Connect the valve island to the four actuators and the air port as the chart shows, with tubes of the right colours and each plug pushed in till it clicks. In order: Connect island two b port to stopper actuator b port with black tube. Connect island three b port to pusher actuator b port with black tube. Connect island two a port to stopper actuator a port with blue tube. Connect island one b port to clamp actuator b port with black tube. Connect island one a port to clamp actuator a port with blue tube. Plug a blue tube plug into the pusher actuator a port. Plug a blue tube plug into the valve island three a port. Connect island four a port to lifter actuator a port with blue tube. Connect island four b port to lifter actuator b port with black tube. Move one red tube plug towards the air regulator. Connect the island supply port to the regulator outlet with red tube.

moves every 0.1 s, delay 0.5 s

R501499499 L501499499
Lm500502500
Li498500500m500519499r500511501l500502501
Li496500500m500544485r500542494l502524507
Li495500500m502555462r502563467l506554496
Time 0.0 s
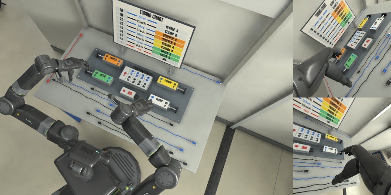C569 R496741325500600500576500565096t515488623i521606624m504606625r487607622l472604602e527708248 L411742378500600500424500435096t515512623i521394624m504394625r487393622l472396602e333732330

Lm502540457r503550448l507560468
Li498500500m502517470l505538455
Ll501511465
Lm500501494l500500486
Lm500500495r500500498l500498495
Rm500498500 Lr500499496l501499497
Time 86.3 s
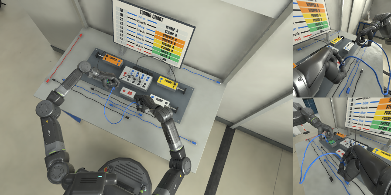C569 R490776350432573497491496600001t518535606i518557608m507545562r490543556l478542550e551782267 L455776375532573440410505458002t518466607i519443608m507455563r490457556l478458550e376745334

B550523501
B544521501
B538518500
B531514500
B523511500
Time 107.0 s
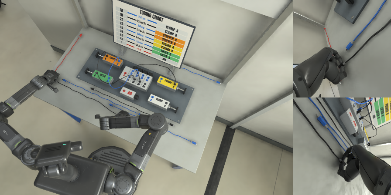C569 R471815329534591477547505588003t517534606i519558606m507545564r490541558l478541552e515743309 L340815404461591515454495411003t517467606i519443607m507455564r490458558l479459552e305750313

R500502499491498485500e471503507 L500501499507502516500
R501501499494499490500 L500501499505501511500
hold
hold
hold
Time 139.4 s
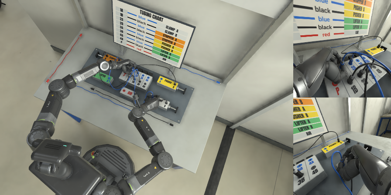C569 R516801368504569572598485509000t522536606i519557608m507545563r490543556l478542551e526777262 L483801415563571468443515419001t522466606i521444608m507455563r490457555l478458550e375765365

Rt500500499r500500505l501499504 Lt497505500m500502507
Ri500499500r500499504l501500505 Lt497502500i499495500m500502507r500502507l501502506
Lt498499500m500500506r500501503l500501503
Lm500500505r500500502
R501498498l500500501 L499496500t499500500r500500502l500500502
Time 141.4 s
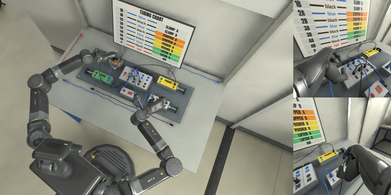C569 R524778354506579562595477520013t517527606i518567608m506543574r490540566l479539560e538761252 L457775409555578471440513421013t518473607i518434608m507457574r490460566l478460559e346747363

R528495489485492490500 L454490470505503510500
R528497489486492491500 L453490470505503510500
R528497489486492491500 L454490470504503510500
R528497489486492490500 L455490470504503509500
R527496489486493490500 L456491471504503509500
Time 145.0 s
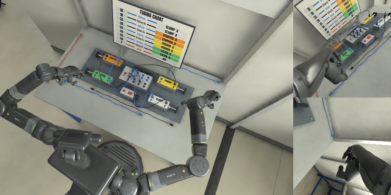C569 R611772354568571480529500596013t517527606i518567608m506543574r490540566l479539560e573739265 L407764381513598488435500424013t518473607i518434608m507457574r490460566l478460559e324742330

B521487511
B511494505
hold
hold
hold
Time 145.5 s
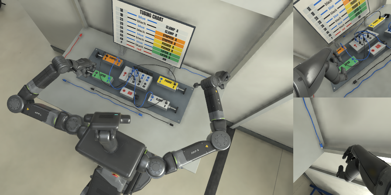C569 R628773383569571485521500598013t517527606i518567608m506543574r490540566l479539560e596739290 L423764393514598489442500419013t518473607i518434608m507457574r490460566l478460559e343742334

hold
hold
hold
hold
hold
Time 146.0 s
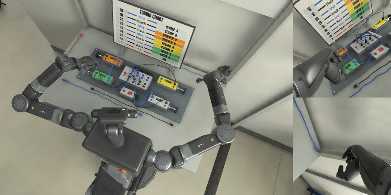C569 R629772387569571486520500598013t517527606i518567608m506543574r490540566l479539560e599739293 L424763394515598490443500418013t518473607i518434608m507457574r490460566l478460559e344742335

hold
hold
hold
hold
hold
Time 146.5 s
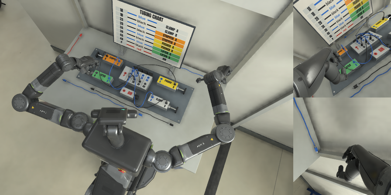C569 R630773388569571486520500598013t517527606i518567608m506543574r490540566l479539560e599739293 L425764395514598490443500418013t518473607i518434608m507457574r490460566l478460559e345742335

hold
R502509502
R504519506
R505532510
R506538512
R506536510
R504526508
R502513504
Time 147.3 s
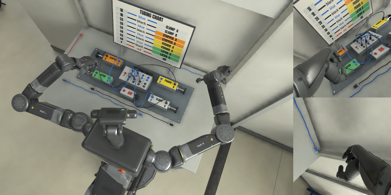C569 R630775389569571486520500598013t517527606i518567608m506543574r490540566l479539560e598741294 L425764395515598490443500418013t518473607i518434608m507457574r490460566l478460559e345742335

hold
hold
hold
R501504500500498500500
R502511501500495500500
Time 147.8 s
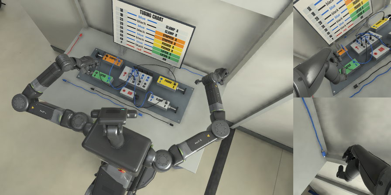C569 R633791394569571486520500598013t517527606i518567608m506543574r490540566l479539560e595748299 L425764395514598490443500418013t518473607i518434608m507457574r490460566l478460559e345742335

R504521503500491500500e502506496
R505528505501487500500e502509495
R505533506501486500500
R504532506500486500500
R503527504500489500500
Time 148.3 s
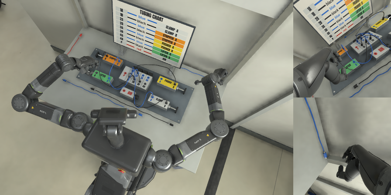C569 R633794395570571488516500599013t517527606i518567608m506543574r490540566l479539560e596749299 L425764395514598490443500418013t518473607i518434608m507457574r490460566l478460559e345742335

R502519502501493500500
R500512500
R499507498500500500500
R498503497500503502500
R497501495500506504500
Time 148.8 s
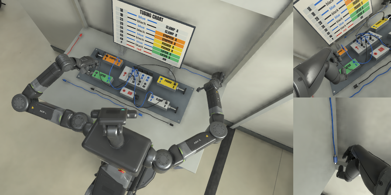C569 R635810399571571504494500600013t517527606i518567608m506543574r490540566l479539560e595755298 L425764395514598490443500418013t518473607i518434608m507457574r490460566l478460559e345742335

R495500493501510507500
R495499491501513509500
R494499490501515510500
R494499491501516510500
R495500493502516511500
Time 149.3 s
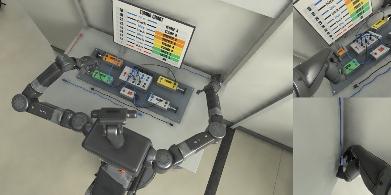C569 R635814398569573503496500600013t517527606i518567608m506543574r490540566l479539560e595757298 L425764395514598490443500418013t518473607i518434608m507457574r490460566l478460559e345742335

R496500493502516511500e498497505
R496500494502515510500
R496500496502513508500
R497501497502509506500
R498501497501506504500
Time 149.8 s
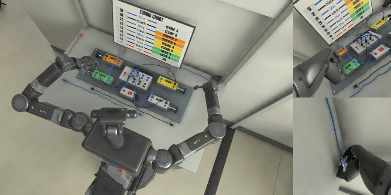C569 R631815394554584489522499598013t517527606i518567608m506543574r490540566l479539560e595757299 L425764395514598490443500418013t518473607i518434608m507457574r490460566l478460559e345742335

hold
hold
R501501499500500500500
hold
hold
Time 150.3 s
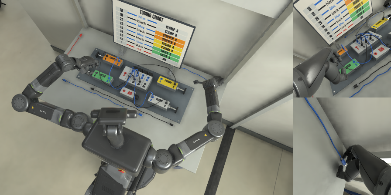C569 R629815392539590483541499591013t517527606i517567607m506544574r490540566l479539560e594757300 L425764395514598490443500418013t518473607i518434608m507457574r490460566l478460559e345742335

Rt500505500i500495500
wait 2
R501500498i500496501
Rt500501500i500496501
Rt500502500i500495500
Rt500503500i500495500
Rt500502500i500499500
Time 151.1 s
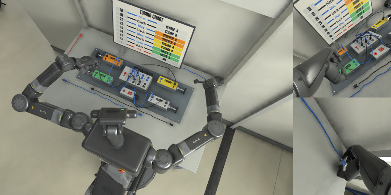C569 R629815392538591483542499591007t517531606i518563607m506543574r490540566l479539560e594757301 L425764395514598490443500418013t518473607i518434608m507457574r490460566l478460559e345742335

Rt500500499i500498499m500500499r500501499
Rt501503498i501496498m500500497r500500497l500500498
Rt501504497i501495497l501500497
Rt501505498i501495498m500500497r500500497
Rm500500497r500500497l501501497
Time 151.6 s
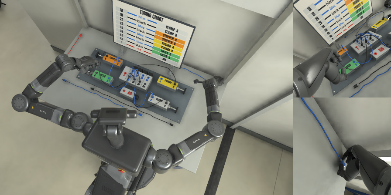C569 R628815392538591483542499591003t517533607i518559608m506543574r490540566l479539560e594757300 L425764395514598490443500418013t518473607i518434608m507457574r490460566l478460559e345742335

Rm500500497r500500497
Rm500500497r500500497l500500498
Rm501500497r500500497l500500498
Rm501500497l500500498
Rt501506497i501494498m500500497r500501498l500501498
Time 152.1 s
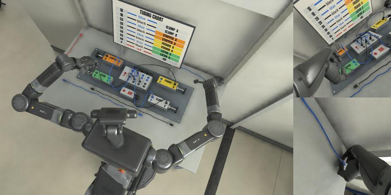C569 R629815391538591482542500591002t517534606i519558607m506543571r490540563l479539557e594757300 L425764395514598490443500418013t518473607i518434608m507457574r490460566l478460559e345742335

R500497498t501508496i501492497
R500494497m500501498r500501499l500501499
R499489497501501500500r500501499l500501499
R497486496501503501500t501505498i501496498m500501499
R494485493502507503500t501504498r499501499l500501499
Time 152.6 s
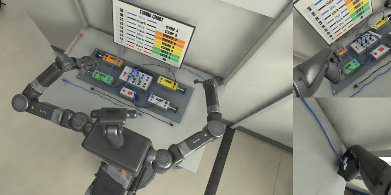C569 R629815391538591482542500591002t517534606i519558607m507544566r490540559l479540553e594757300 L425764395514598490443500418013t518473607i518434608m507457574r490460566l478460559e345742335

R491488491503510504500r499501499
R489491489504514505500r499502499
R488493488504516506500r500501500
R487494485504517507500
R488495480504517506500e505496490
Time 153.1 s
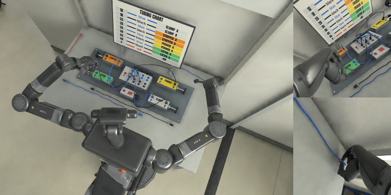C569 R628811390537591482545499589002t518534606i519558608m507545563r490541557l478541552e595755298 L425764395514598490443500418013t518473607i518434608m507457574r490460566l478460559e345742335

R489496472503517504500
R490497464501517502500t500505498i500495498
R492499458500516501500t500506497i501494497
R493499455500516501500t500507497r500501499
R493499453500516501500t501508496i502493496
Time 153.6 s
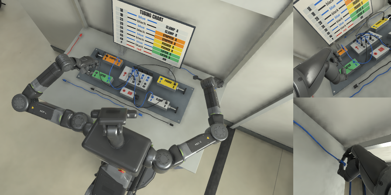C569 R621808384522596481567499574002t518534606i519557608m506545563r490542556l478542551e597754294 L425764395514598490443500418013t518473607i518434608m507457574r490460566l478460559e345742335

R492500452499517501500t501509496i501492496e507498475
R488500454499517500500i501492495e506497477
R483500458499516500500t501509496i501491495e504499481
R478501461499516501500e502501485
R473501463499516501500e501502489
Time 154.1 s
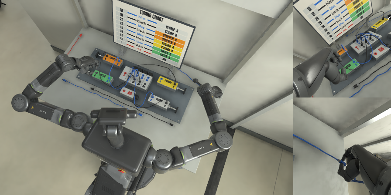C569 R616807364514597479586499551002t517535606i519557608m506545563r490543556l478542551e602754281 L425764395514598490443500418013t518473607i518434608m507457574r490460566l478460559e345742335

R469502464499516501500e501504491
R468502465499516500500e501501495
R470502468499515501500e501491499
R472501471499514501500e502481502
R478501476499512501500e501480504
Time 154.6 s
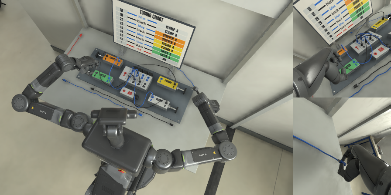C569 R607807341507597476597499523001t517535606i518557608m506545563r490543556l478542551e604754271 L425763395515598490443500418013t518473607i518434608m507457574r490460566l478460559e345742335

R484501482499509501500e501486502
R492500490e500492501
Rt501508497i502492496e500495501
R500499499499500500500t501505498i501495497m500500499
R500500500499500500500t501504499i501495498
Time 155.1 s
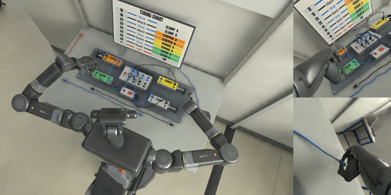C569 R591808325500597476600499497001t517535606i518557608m506545563r490543556l478542551e604749270 L425764395514598490443500418013t518473607i518434608m507457574r490460566l478460559e345742335

Rm500500501
Rt500504498m500500501r500500501
hold
B496500500
B486499500
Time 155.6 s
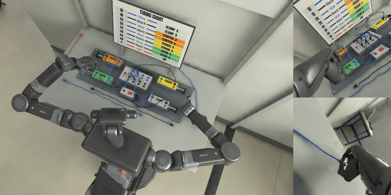C569 R588808321498597475600499491001t518535606i519557608m506545563r490543556l478542551e605746271 L425764395514598490443500418013t518473607i518434608m507457574r490460566l478460559e345742335

B473497500
B461496500
B452495500
B446494500
B443494500
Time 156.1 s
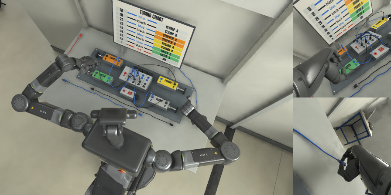C569 R587809320498597474600500491002t518534607i519557608m506545563r490543557l478542551e604746268 L424764394514598489443500418013t518473607i518434608m507457574r490460566l478460559e344742333

B442494500
B446494500
B453495500
B461496500
B472497500
